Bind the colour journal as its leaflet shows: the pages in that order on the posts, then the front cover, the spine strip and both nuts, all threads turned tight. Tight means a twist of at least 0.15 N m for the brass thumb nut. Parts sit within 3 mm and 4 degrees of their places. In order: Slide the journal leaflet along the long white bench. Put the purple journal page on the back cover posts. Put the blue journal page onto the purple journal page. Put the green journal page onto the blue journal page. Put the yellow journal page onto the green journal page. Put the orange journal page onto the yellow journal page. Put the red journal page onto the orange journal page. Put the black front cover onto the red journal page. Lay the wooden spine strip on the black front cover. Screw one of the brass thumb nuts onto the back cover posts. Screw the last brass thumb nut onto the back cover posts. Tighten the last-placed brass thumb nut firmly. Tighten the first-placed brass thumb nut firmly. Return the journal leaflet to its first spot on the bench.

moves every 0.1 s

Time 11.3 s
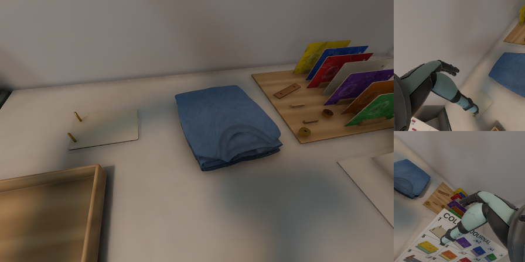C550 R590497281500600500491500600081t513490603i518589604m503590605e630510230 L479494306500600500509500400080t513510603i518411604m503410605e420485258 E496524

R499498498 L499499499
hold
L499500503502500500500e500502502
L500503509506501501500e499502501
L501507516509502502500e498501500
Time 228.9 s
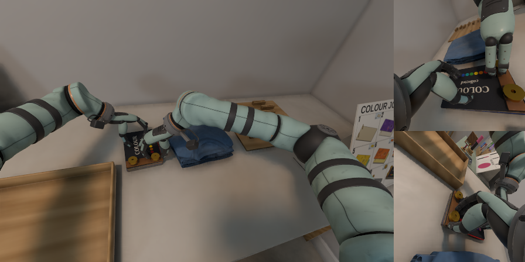C542 R482598330499600501400499494030t513518604i518560605m503560605e575556315 L464600346531593480437504422049t516489604i518427605m505427604e428550267 E476526

R499500500499500500500
hold
hold
Rt500502500i500498500m500498500
R500500501t500508500i500492500m500496500
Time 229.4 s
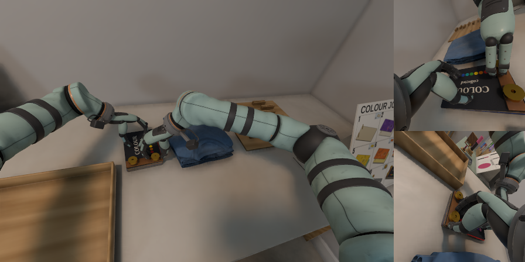C542 R482598330499600500400499494030t513518604i518561605m503560605e575556315 L464600346531593480437504422049t516489604i518427605m505427604e428550267 E476526

R500501501t500509500i500490500m500496500
Rt500504500i500496500m500496500
Rt500498500i500501500m500496500
Rm500496501
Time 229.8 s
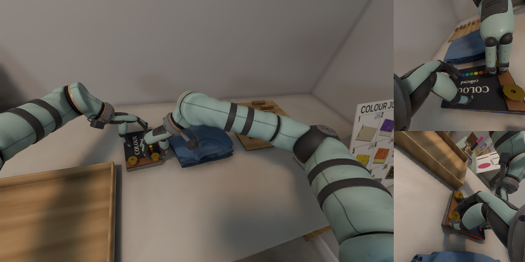C542 R482598330499600500400499494021t513522605i518556606m503555605e575556315 L464600346531593480437504422049t516489604i518427605m505427604e428550267 E476526

Rt500501500i500498500m501500500
Rt501513497i499490498m500498499
Rt503525491i499482494m500494496
Rt504532486i499478491m500491496
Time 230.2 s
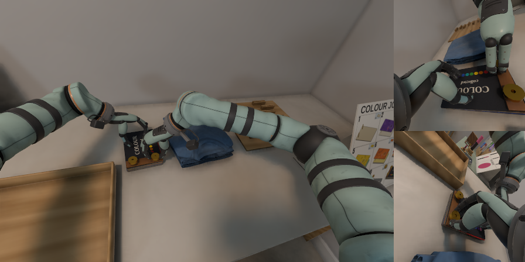C542 R482598330499600500400499494018t513524604i518555606m504553605e575556315 L464600346531593480437504422049t516489604i518427605m505427604e428550267 E476526

Ri499478491
R499499500i499477490
R499499500500501499500t503530486
R499499500500507499500
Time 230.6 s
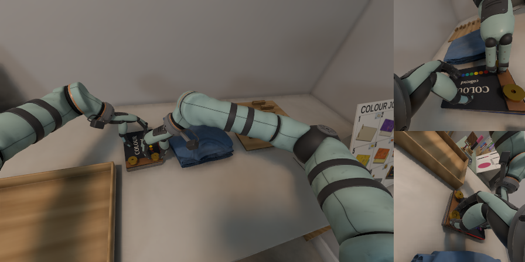C542 R482598330500600500400500495014t512526604i520555605m503551604e575556315 L464600346531593480437504422049t516489604i518427605m505428604e428550267 E476526

R499499500500513500500
R499499500500516500500t506528487i495479491
R499498500500517500500
R499498500500517500500t508526489i497481492m501494498
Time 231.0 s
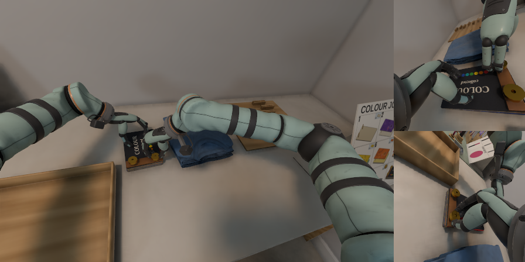C542 R482598330500600500401500517014t509526604i514554605m503551604e577554315 L464600346531593480437504422049t516489604i518427605m505427604e428550267 E476526

R499499501500517500500m501495498
R499499500500518500500t506526489i503481493
R499499499500517500500t506525490m500496499
R498499499500517500500t506524491i497483494m500497499
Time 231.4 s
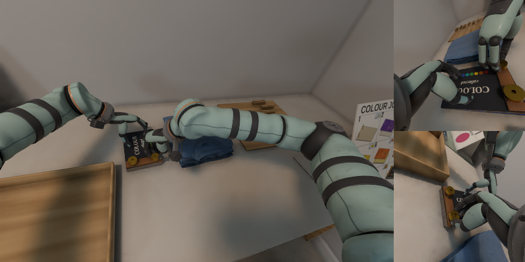C542 R482598331499600500409499542014t510526604i519554605m504551604e577553315 L464600346531593480437504422049t516489604i518427605m505428604e428550267 E476526

R498499499500517500500t507523491
R498499499500517500500t508522492i498484494
R499499500500517499500t510521492i498485494
R499499500500517499500t510520493i498486495m500498499
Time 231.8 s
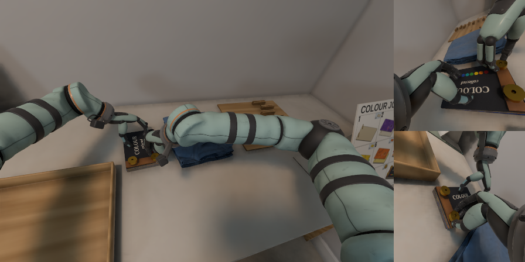C542 R482598331499600500423499564014t509526604i519554605m504551604e575553315 L464600346531593480437504422049t516489604i518427605m505428604e428550267 E476526

R498499500500517499500t510519493
R498499500500517500500t510520493
R498499500500516500500
R498499500500510499500t511522492
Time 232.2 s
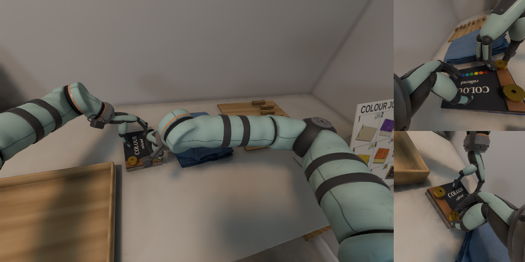C542 R482598331499600501442499581015t510525604i518554605m504551604e571552316 L464600346531593480437504422049t516489604i518427605m505428604e428550267 E476526

R498499500500504499500
hold
Rt510523491i499485494m500497499
Rt508518494i499488496m500498499
Rt503506499i500496499m500499500
R498498500t500499500i500501500m500501500
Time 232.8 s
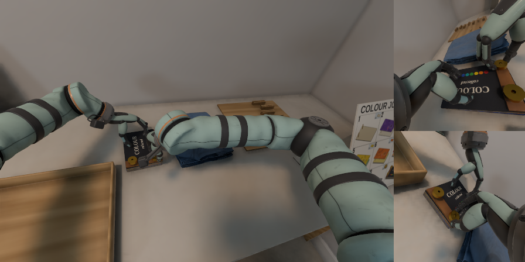C542 R482598330500600501445499583015t510524604i518554605m504551604e570552316 L464600346531593480437504422049t516489604i518427605m505428604e428550267 E476526

Rt500499500i500502500m500502500
R498499500499497500500t501499500i500502500m500503500
R499500500499480499500t501499500i500503500m500503500
R500500500499463499500t502495499i500505500m500506500
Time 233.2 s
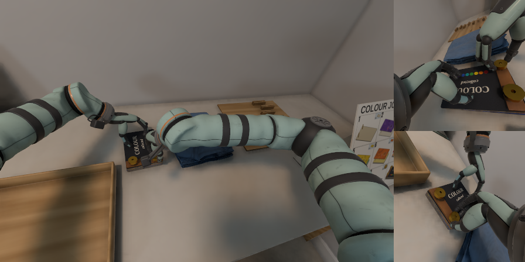C542 R482597330500600500435500576021t510522604i518556605m503554604e572552316 L464600346531593480437504422049t516489604i518427605m505427604e428550267 E476526

R500500501500456500500t503494500m500506501
R500500502500454501500t502496500m500505501
R500501501499453501500t501499500m500503501
R499501501499456501500t501501500
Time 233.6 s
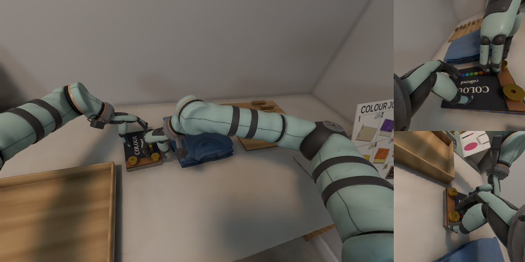C542 R482598330501600500402500518030t512517604i518560605m503560605e577553315 L464600346531593480437504422049t516489604i518427605m505427604e428550267 E476526

R498500501500473501500
hold
hold
R500500500499500500500
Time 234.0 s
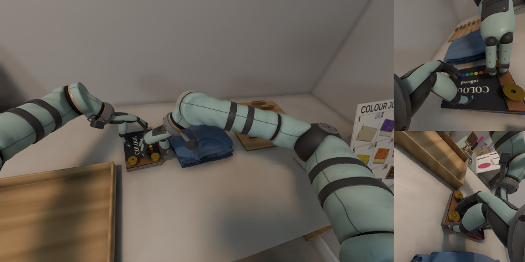C542 R482598330499600501400500494030t513518604i518560605m503560605e575555315 L464600346531593480437504422049t516489604i518427605m505428604e428550267 E476526

hold
hold
R499500501t500502500i500497500m500497500
Rt500508500i500495500m500495500
R499501501t500510500i500495500m500495500
